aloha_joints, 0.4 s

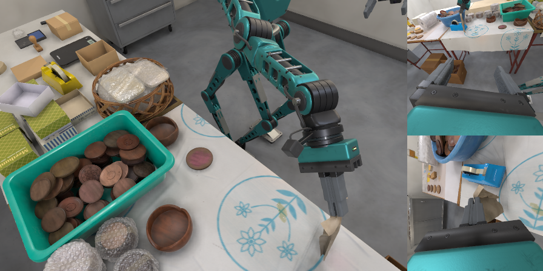R joints 74 32 -16 24 18 -50 -120, 708 -583 190, 65 -37 -66, -76 -28 -59, 2. L joints 32 43 -23 115 97 -62 123, 445 86 233, 23 -90 -36, -93 -10 -35, 94. Torso joints 137. Camera 742 -879 673, -54 37 -76, 65 75 -10
[0.557, 0.744, -0.401, 2.013, 1.693, -1.089, 2.145, 1.00, 1.296, 0.558, -0.278, 0.417, 0.309, -0.877, -2.093, 0.02, 0.137]

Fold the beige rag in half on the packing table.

[0.558, 0.744, -0.401, 2.013, 1.693, -1.089, 2.145, 1.00, 1.159, 0.595, -0.290, 0.636, 0.271, -1.015, -1.984, 0.00, 0.136]
